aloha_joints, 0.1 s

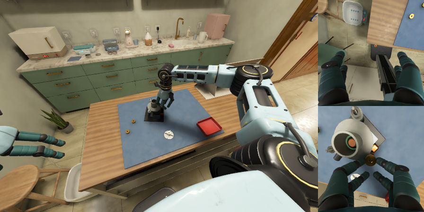R joints 96 56 -104 95 -88 81 -64, 502 -282 116, 0 0 -100, 21 -98 0, 20, tips 19 -18 131, 19 18 131, -19 13 130, -19 -11 129. L joints 130 63 -104 126 -62 97 -27, 352 213 296, 0 0 -100, 0 -100 0, 112, tips 19 66 131, 19 -66 131, -19 -66 131, -19 66 131. Torso joints 744. Base. Head -28 47. Camera 124 -38 585, 60 -33 -73, -47 -88 0
[2.276, 1.096, -1.818, 2.195, -1.091, 1.700, -0.480, 1.00, 0.019, 0.066, 0.131, 0.019, -0.066, 0.131, -0.019, -0.066, 0.131, -0.019, 0.066, 0.131, 1.677, 0.975, -1.815, 1.659, -1.528, 1.405, -1.113, 0.18, 0.019, -0.018, 0.131, 0.019, 0.018, 0.131, -0.019, 0.013, 0.130, -0.019, -0.011, 0.129, 0.744, 0.000, 0.000, 0.000, -0.494, 0.812]

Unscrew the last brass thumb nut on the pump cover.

[2.276, 1.096, -1.818, 2.195, -1.091, 1.700, -0.480, 1.00, 0.019, 0.066, 0.131, 0.019, -0.066, 0.131, -0.019, -0.066, 0.131, -0.019, 0.066, 0.131, 1.662, 0.980, -1.796, 1.631, -1.532, 1.412, -1.648, 0.03, 0.019, -0.006, 0.126, 0.019, -0.002, 0.123, -0.019, 0.000, 0.123, -0.019, 0.003, 0.123, 0.744, 0.000, 0.000, 0.000, -0.491, 0.812]
